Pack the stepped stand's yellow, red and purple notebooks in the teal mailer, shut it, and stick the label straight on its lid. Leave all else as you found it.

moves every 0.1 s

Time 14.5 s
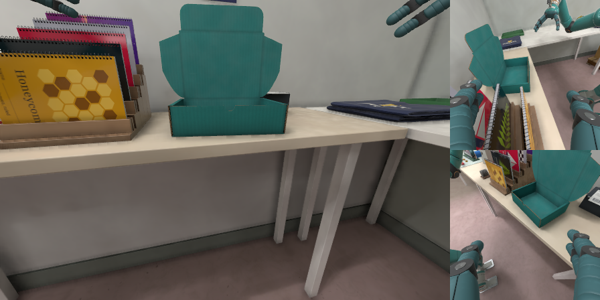C521 R560479314430563534544500590126t500425646i512574647m488574647e629499255 L430470331588543518510522403126t500575645i512426647m488426647e379500270

hold
R500497500e503494497 L500497500
R500491500e507483492 L500491499e497489497
R500483499501500500500e508472488 L500483499501500500500e496479494
R500476499e508465488 L500476499e497473494
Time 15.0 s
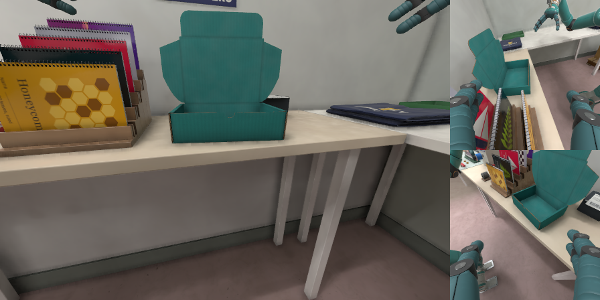C521 R560478313430563535544499590126t500425646i512574647m488574647e632497252 L430469330588543519510523403126t500575645i512426647m488426647e378500269

R500472499501500500500e507461490 L500471499501500500500e497469496
R500473500e505465492 L500473500e498471497
R500477500e502470493 L500477500e500474496
R500478500e501472492 L500478499e500475495
R500477499e501471492 L500477499e500474495
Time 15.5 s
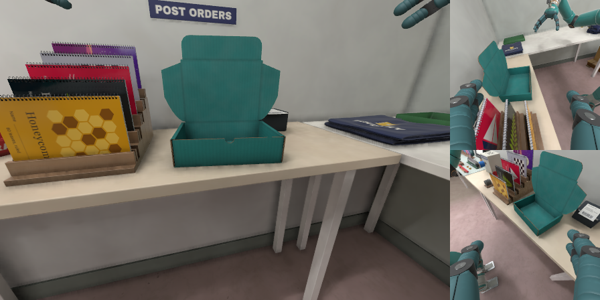C521 R560477311430562535544499590126t500425646i512574647m488574647e634491246 L430467328588543519509523403126t500575645i512426647m488426647e377498265

R500480499e501473492 L500479500501500500500e501475494
R501480500501500500500e500473491 L500481500e501475493
R501481500e499473491 L500482500e501474493
R500485500499500500500e498475492 L500485501499500500500e502475492
R500493502e497479491 L500493502498500500500e503478491
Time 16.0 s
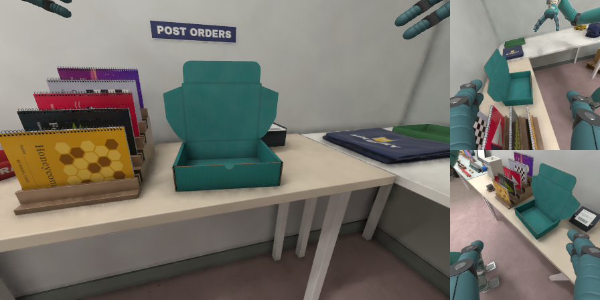C521 R560482309430562535544499590126t500425646i512574647m488574647e634491240 L429472326589542519509523403126t500575645i512426647m488426647e377498260

R500501503498500500500e498488493 L500502503e502487493
R500505502 L500506502498499501500
hold
L500497500501500500500
hold
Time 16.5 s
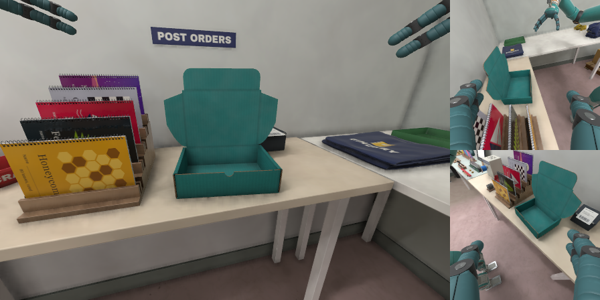C521 R560486310430563534544501590126t500425646i512574647m488574647e633492238 L429477327588543518510522403126t500575645i512426647m488426647e378499258

L500497499
B502503502
B508510506
B514518511
B519524515
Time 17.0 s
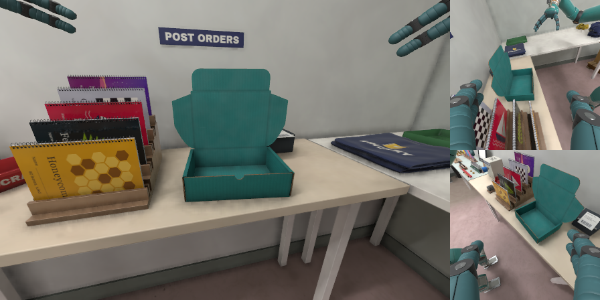C521 R560486310430563534544500590126t500425646i512574647m488574647e634492236 L430477327588543519510522403126t500575645i512426647m488426647e379498257

B523529519
B525531520
B524531520
B522529518
L500499499 B519525516
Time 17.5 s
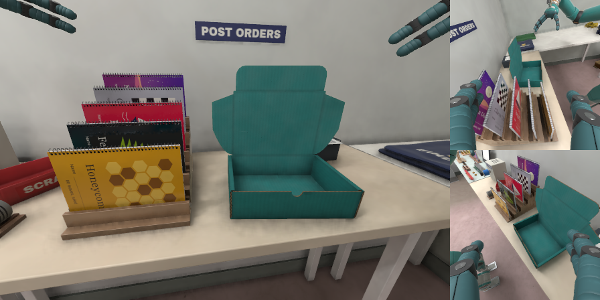C521 R560486310430563534544500590126t500425646i512574647m488574647e635491235 L429477327588543518510522403126t500575645i512426647m488426647e380498257

B515519512
B509511507
hold
hold
hold
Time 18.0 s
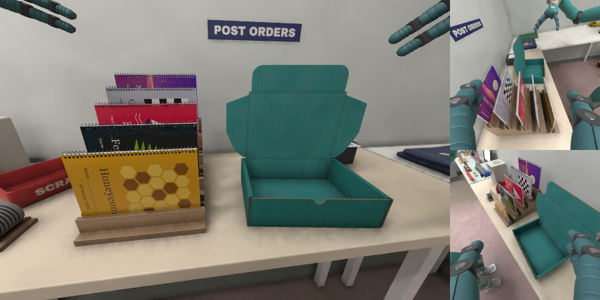C521 R560486310430563534544500590126t500425646i512574647m488574647e633491238 L429476327588543518509522403126t500575645i512426647m488426647e377498258

hold
hold
hold
hold
hold
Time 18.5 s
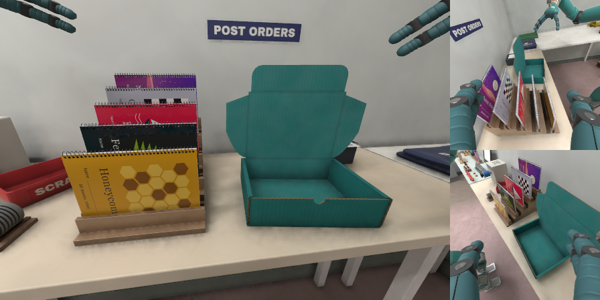C521 R560486310430563534544500590126t500425646i512574647m488574647e633491238 L429477327588543518510522403126t500575645i512426647m488426647e378498258

R500500500
L501499500499499499500
L504496500497499497500
L506493500496498495500e499499499
L508491500494497493500e498499498
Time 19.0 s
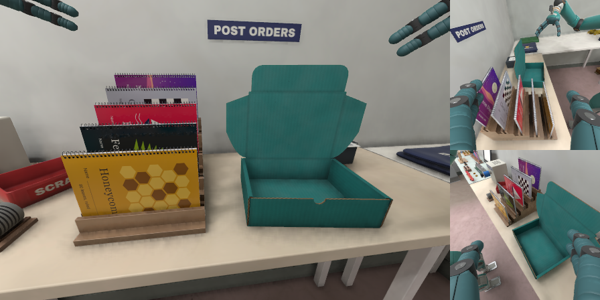C521 R560486310430563534544500590126t500425646i512574647m488574647e633492238 L431474327590539519513517402126t500575645i512426647m488426647e378498257

L509488500492497491500e498499498
L511486500490497489500e498499498
L512483499488496487500e498499497
L513480499485496485500e498500496
L513478499482496483500e498500497
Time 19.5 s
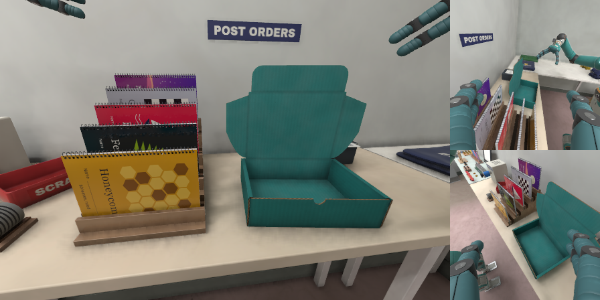C521 R560486310430563534544500590126t500425646i512574647m488574647e633491238 L438465327596521518521489403126t500575645i512426647m488426647e377498256

L512477500480496481500e497500496
L511474500477497479500e496499495
L510473500474498478500e497499496
L509473502471499477500e497500496
L506472504468500475500e497499495
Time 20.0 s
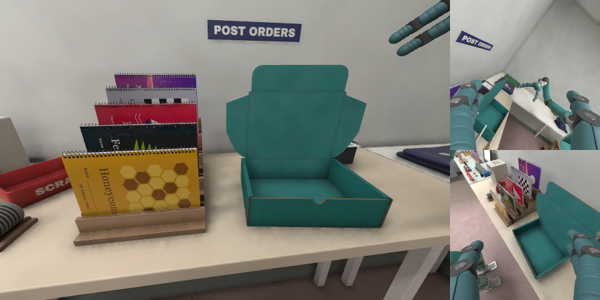C521 R560486310430563534544500590126t500425646i512574647m488574647e633491238 L444449327597489520509438422126t500575645i512426647m488426647e375497254

L503473507465501473500e496499495
L500474509462502472500e496499495
L498479512459504472500e496500495
L495481515458506470500e497498495
L491486520456507468500e497498494
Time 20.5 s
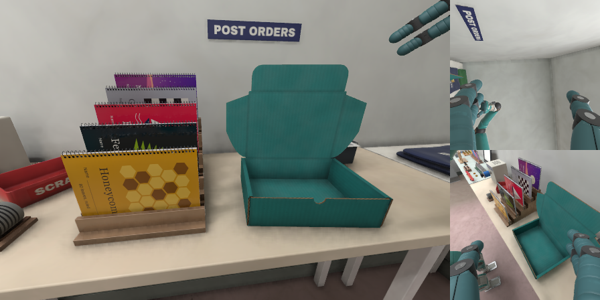C521 R560486310430563534544500590126t500425646i512574647m488574647e633492238 L442436334584458534460409487126t500575645i512426647m488426647e373496252

L488490523454508466500e496498494
L487494525453509464500
L484496526453509462500
L483498525453509460500
L483505524452510458500
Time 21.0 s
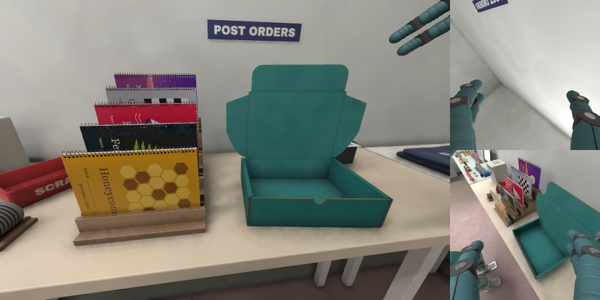C521 R560486310430563534544500590126t500425646i512574647m488574647e633491238 L434433349558451565420480557126t500575645i512426647m488426647e371494249

L486510522453510457500
L490517518453509458500
L496523512454508459500
L502529505455508462500
L508534498455507465500
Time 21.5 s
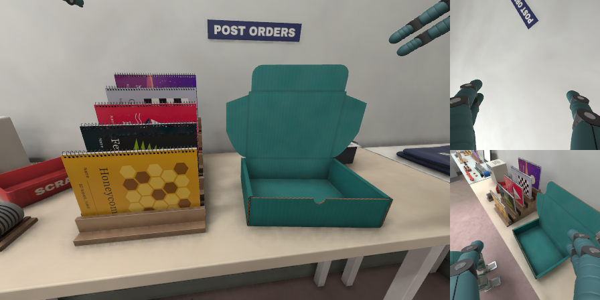C521 R560486310430563534544500590126t500425646i512574647m488574647e633491238 L430444356543478587451575544126t500575645i512426647m488426647e370492248

L513537490455506468500
L518539482456505471500
L520540476457504475500
L521539469458504479500
L521536463460503482500
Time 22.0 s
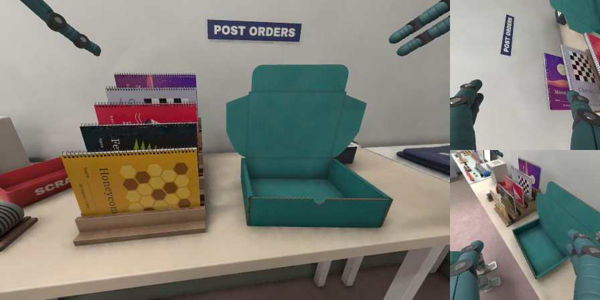C521 R560486310430563534544500590126t500425646i512574647m488574647e633491238 L441469343553530579503592462126t500575645i512426647m488426647e369489247

L519533459461502486500e499495499
L517529457463502490500e500498501
L515525456467501493500e500497501
L511522457469501496500e499497500
L508518459472501498500e499496500
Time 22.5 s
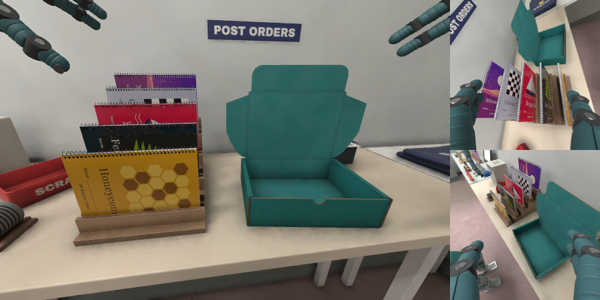C521 R560486310430563534544500590126t500425646i512574647m488574647e633492238 L450485319561563547514550414126t500575645i512426647m488426647e368487247

L506514462476501499500e499497500
L504513465479500500500e499498499
L501509469482500502500e500498501
L500506475486501502500e500498501
L500505481489501501500e500499500
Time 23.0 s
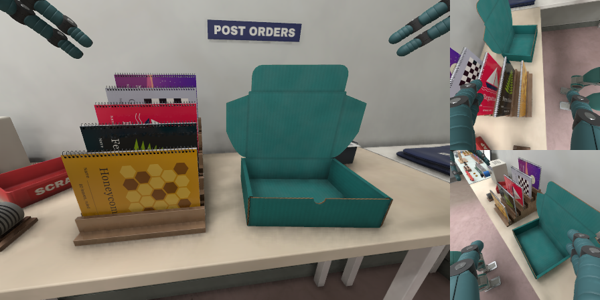C521 R560486310430563534544500590126t500425646i512574647m488574647e633491238 L451491301561576523514518403126t500575645i512426647m488426647e368486246

L500503486492500501500e500499500
L500502492495500501500
L500502497
hold
hold
R508505496503498496500t500506500i500494500m500494500 L500504502t500493500i500507500m500507500
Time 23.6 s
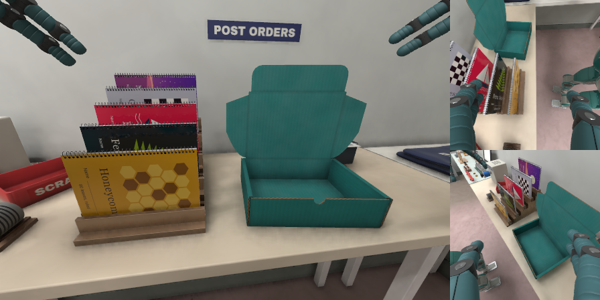C521 R560486310430563534544500590126t500425646i512574647m488574647e633492238 L451492298560578518514512402126t500575645i512426647m488426647e368486246

R517511491506496491500t500512500i500488500m500488500 L501509504t500488500i500512500m500512500
R521514489508496488500t500511500i500489500m500489500 L502511505t500489500i500511500m500511500
R522514488509496488500t500509499i500490499m500490499 L503511505t500491500i500511500m500511500
R523514488508495488500t500507500i500489500m500489500 L503512506t500493500i500511500m500511500
R523515488508495487500t500506500i500489500m500489500 L502514507t500494500i500511500m500511500
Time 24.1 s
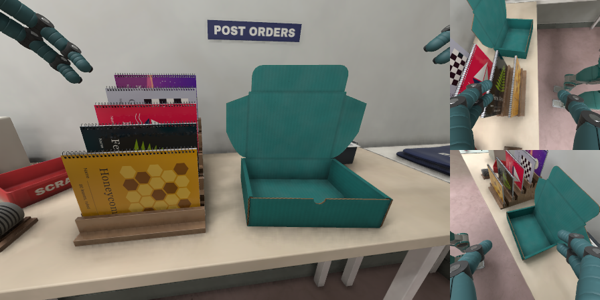C521 R571493304441571539535479591100t500440646i512557647m488557647e637492227 L452497300560578518514512402099t500560646i512443647m488443647e368489247

R522515488508495487500t500506500i500488500m500488500 L502516508t500494500i500511500m500511500
R522515489508495488500t500507500i500489500m500489500 L502517508t500494500i500511500m500511500
R521513489508496489500t500507500i500489500m500489500 L503518508t500493500i500511500m500511500
R518512490507497490500t500508500i500488500m500488500 L503518509t500492500i500511500m500511500
R510507494504498494500t500509500i500488500m500488500 L502517509t500491500i500512500m500512500
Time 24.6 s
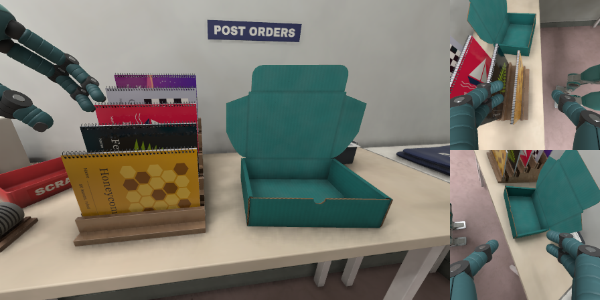C521 R583501298453576546520459589072t500450646i512540647m488540647e638496215 L453507305560578518514512402072t500550646i512460647m488460647e370494248

R503502499t500509500i500488500m500488500 L502517508t500491500i500512500m500512500
Rt500509500i500488500m500488500 L502516508t500491500i500512500m500512500
Rt500510500i500494500m500494500 L502515508t500491500i500512500m500512500
Rt500512500i500494500m500494500 L502512507t500489500i500506500m500506500
Rt500512500 L501510505t500488500i500505500m500505500
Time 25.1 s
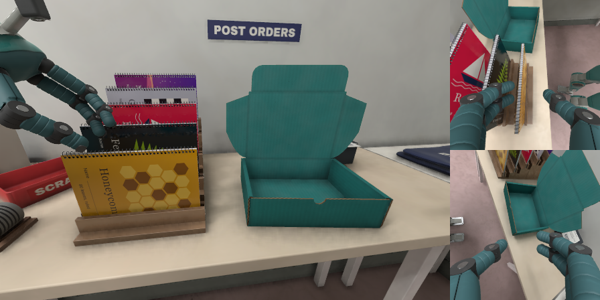C521 R584501298454576546519457588043t500465646i512526647m488526647e638497214 L454515309560578518514512402042t500535646i512477647m488477647e372499249

Rt500503499i500497499m500497499 L501509504t500487500
Rt500510497i500491497m500491497 L502509504t500496499i500505499m500505499
Rt500502500i500499500m500499500 L501506503t500490496i500509497m500509497
Rt500509498i500495499m500495499 Lt500497500i500499500m500499500
Rt500501501i500504501m500504501 Li500497501m500497501
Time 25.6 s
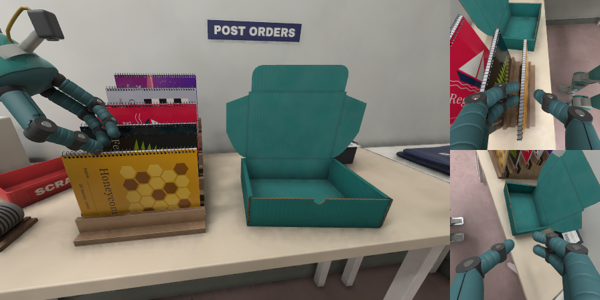C521 R584501298454576546519457588027t500476645i512520646m488520646e638497214 L455519311560578518514512402021t500521644i512483645m488483645e373500249

hold
L501501500
L507507502m500499500
L513513504500501501500t500495500i500505500m500505500
L515517505t500494500
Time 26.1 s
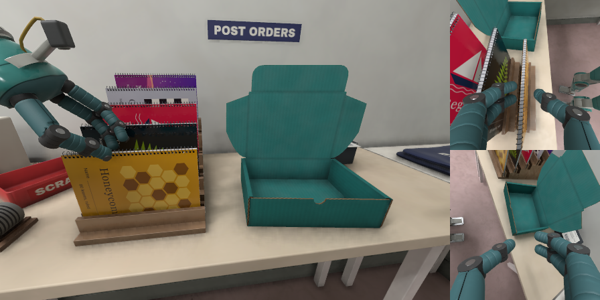C521 R584501298454576546519457588030t500476645i512523646m488523646e638497214 L458522312560578518513512402024t500521646i512480647m488480647e375502251

L514518505t500494500i500506500m500506500
L513517504t500494500i500506500m500506500
L512515503t500494500i500506500m500506500
L507509502t500494500i500506500m500506500
L502503500t500494500i500506500m500506500
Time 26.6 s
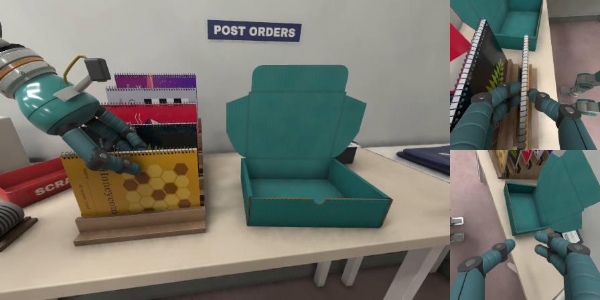C521 R584501298454576546519457588030t500476645i512523646m488523646e638497214 L464530314559579517513512402007t500513646i512488647m488488647e379507253

Lt500499500i500501500m500506500
Lt500494497i500505498m500504498
L500499500t500484492i500513494m500511494
L500487501t500475486i500519490m500517490
L502473501t500474484i500521489m500520489
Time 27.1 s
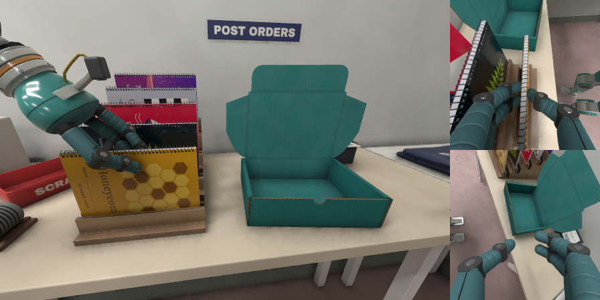C521 R584501298454576546519457588030t500476645i512523646m488523646e638497214 L464528314559579517513512402001t500510645i512491647m488492646e379506254

L511467500502500499500m500519490
L523468500504500499500t500475485
L536475501505500500500
L546482502507501500500
L551487501508501499500
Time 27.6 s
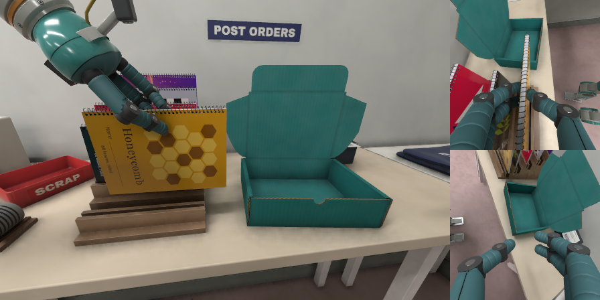C521 R584501298454576546519457588030t500476645i512523646m488523646e638497214 L476514315560577522513518403001t500509645i512491647m488492646e387502266

L553491500508501499500
L553495501508502500500
L553498502509502501500
L552500504510502501500
L552502507510502501500
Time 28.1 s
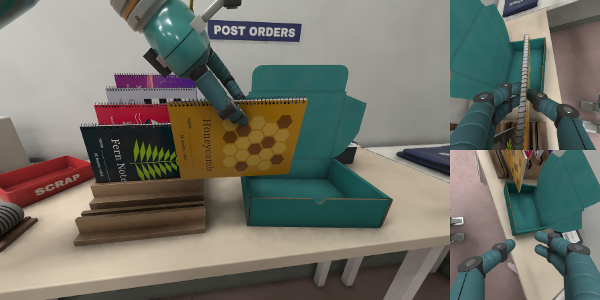C521 R584501298454576546519457588030t500476645i512523646m488523646e638497214 L505511316560573532510534406001t500509645i512491647m488492646e409503281

L551504511510503501500
L549506516510504501500
L547510520511505501500
L543514521511505501500
L535517520510504501500
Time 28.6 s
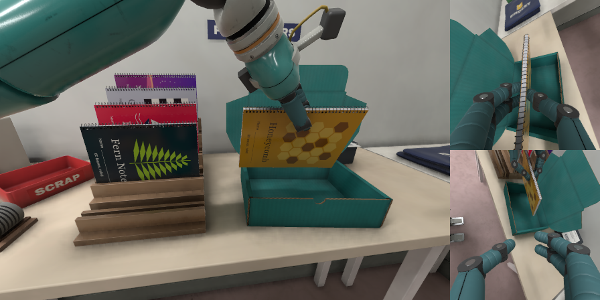C521 R584501298454576546519457588030t500476645i512523646m488523646e638497214 L535515326561567542501553415001t500509645i512491647m488492646e431504287

L526518516508503500500
L513512510
hold
hold
hold
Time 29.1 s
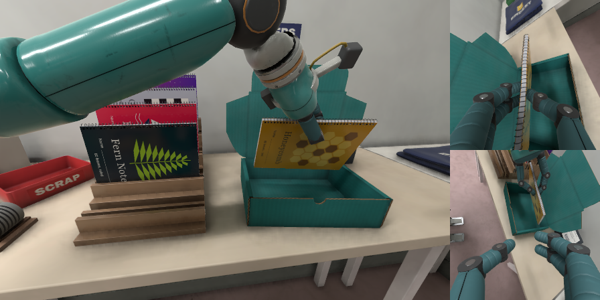C521 R584501298454576546519457588030t500476645i512523646m488523646e638497214 L542520330562564545499559419001t500509645i512491647m488492646e437506287

L500513502502500500500
L500526505504500500500
L500533506505500500500
L500531506506500500500
L500528503507500500500
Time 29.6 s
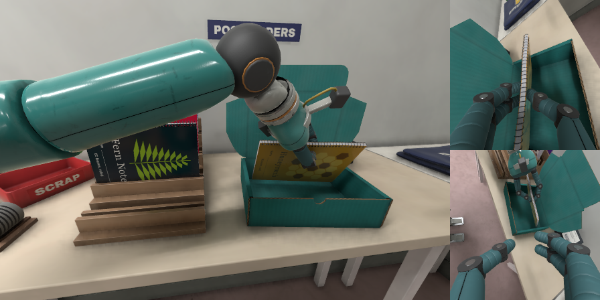C521 R584501298454576546519457588030t500476645i512523646m488523646e638497214 L542531332562561549498563423001t500509645i512491647m488492646e436513283

L499523502507500500500t500481491i500516493m500515493e497513492
L499517500505500500500t500493497i500506498m500505498e497508494
L498512500t500501500i500499500m500499500
L498507499498500500500t500502500i500498500m500498500
L498504499495500500500t500502500i500496500m500497500
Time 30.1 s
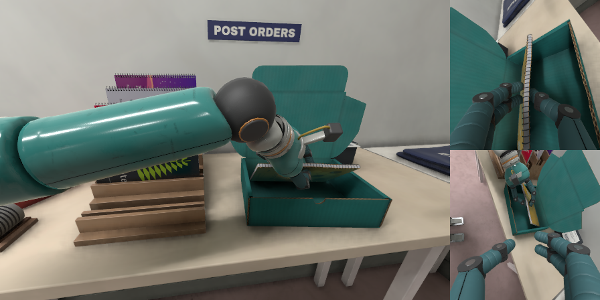C521 R584501298454576546519457588030t500476645i512523646m488523646e638497214 L542542333562558553498569427005t500512646i512490647m488490647e435518280

L498501501493500500500t500503499i500495500m500496500
L499502501492500501500
L499504500490499501500t500512499i500490500m500489500
L500505500487499501500t500522499i500483500m500482500
L500507501484499502500t500525499i500483500m500483500
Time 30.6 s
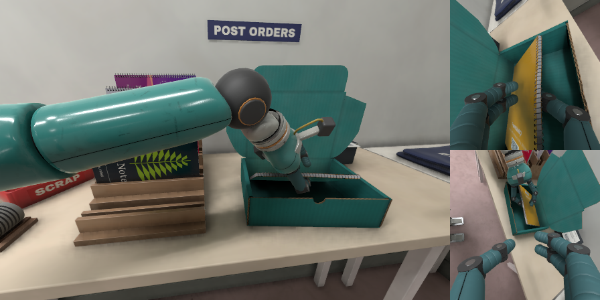C521 R584501298454576546519457588030t500476645i512523646m488523646e638497214 L541544333561567543499555416030t500526645i512479647m488479647e436515282

L500508501483499503500t500509499i500497500m500497500
L500509501483499503500t500509499i500495500m500495500
L500509502482499503500t500514499i500488500m500488500
L500510503482499503500t500517499i500485500m500485500
L501510502483499503500t500508499i500493499m500493499
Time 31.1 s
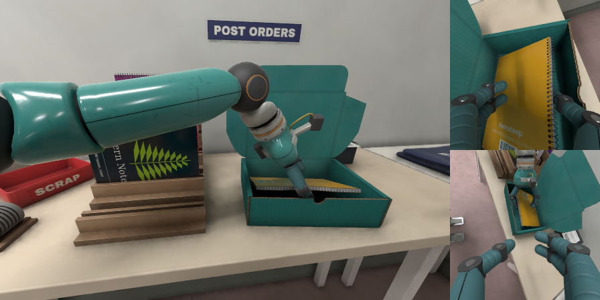C521 R584501298454576546519457588030t500476645i512523646m488523646e638497214 L541549333557580519498524403071t500550644i512462647m488462647e444510285

L500510500484500503500t500509499i500491500m500491500
L500509498485500502500t500506500m500493500
L500509497487500502500t500503501i500494500
L500509496489500502500t500495502
L500505497493499502500t500492502
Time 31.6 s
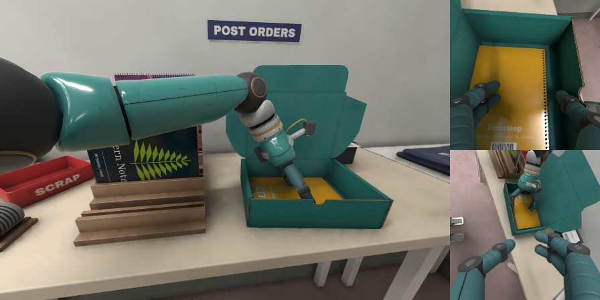C521 R584501298454576546519457588030t500476645i512523646m488523646e638497214 L541554332554584498498499400086t500557644i512454647m488454647e453506286

Lt500493501
L500501500500500500500
Lt500498500
hold
L500498500t500499500
L500485500
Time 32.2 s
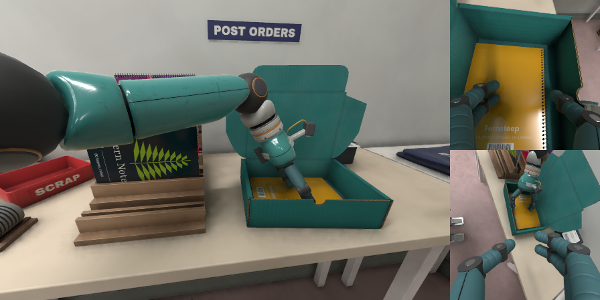C521 R584501298454576546519457588030t500476645i512523646m488523646e638497214 L541554331553585495498495400079t500549645i512453647m488453647e454506286

L498470501t500497500i500504500m500504500e493486508
L489461500501500500500t500489500i500512500m500512500
L479459498501499499500t500489500i500512500
L469462497502498499500t500490500i500512500m500512500
L462467496503498499500t500489500i500512500m500512500
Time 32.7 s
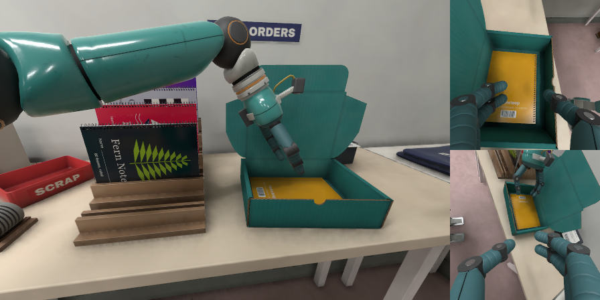C521 R584501298454576546519457588030t500476645i512523646m488523646e638497214 L533535331554584498500498400056t500538645i512465647m488464647e442500289

L458470496503499498500t500489500i500512500m500512500
L458470497503499498500t500488500i500511500m500511500
L458470497503498498500t500495500i500506500m500506500
L458471498504498498500t500495500i500504500m500504500
L457472498503498498500t500497499i500503499m500503499e461490492
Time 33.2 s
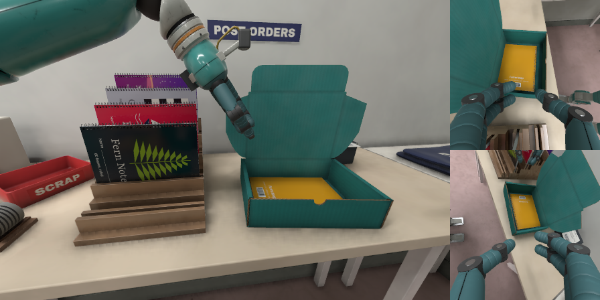C521 R584501298454576546519457588030t500476645i512523646m488523646e638497214 L509518329556582506504505400030t500525646i512478647m488478647e419498287

L456473499503498498500t500493498i500506498m500506498
L456474501503498498500t500499500i500501500m500501500
L456475502503498498500i500499501m500499501
L455477505503498498500
L453481508502499498500
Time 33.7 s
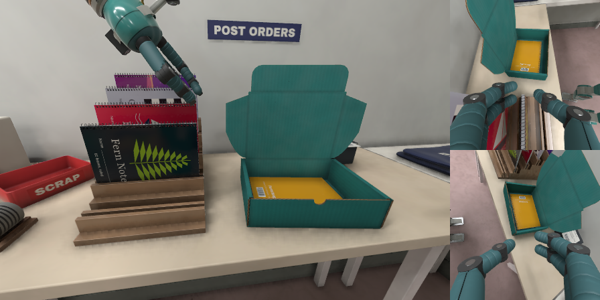C521 R584501298454576546519457588030t500476645i512523646m488523646e638497214 L482503330559579515509512401025t500522645i512480647m488480647e399493280

L452486512501499498500i500499500
L452491515501498497500
L452497516501498497500
L453504516500498498500
L460510514500499498500
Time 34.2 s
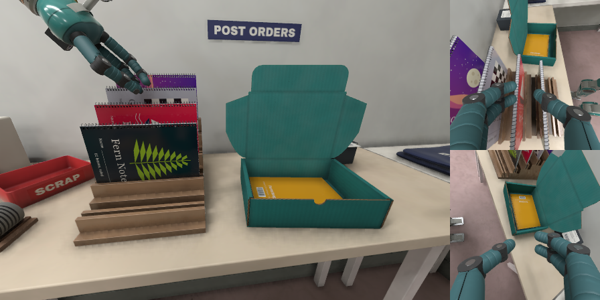C521 R584501298454576546519457588030t500476645i512523646m488523646e638497214 L456500338563576518512513402026t500522645i512479647m488480647e387491271

L470513511500499498500
L484509506
hold
hold
hold
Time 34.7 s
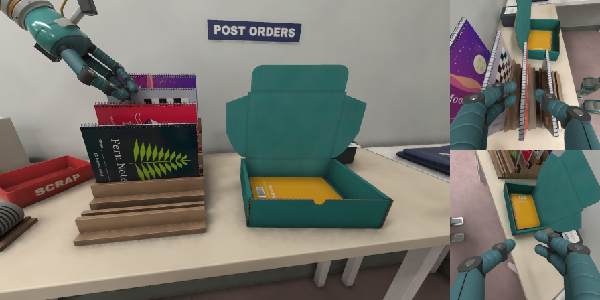C521 R584501298454576546519457588030t500476645i512523646m488523646e638497214 L450503340564575518513513402026t500522645i512479647m488480647e385493268

L500500500
L501501500
L506508502
L513516503499500500500t500496500i500505500m500505500
L515518504m500506500
L515517504t500496500i500505500m500506500
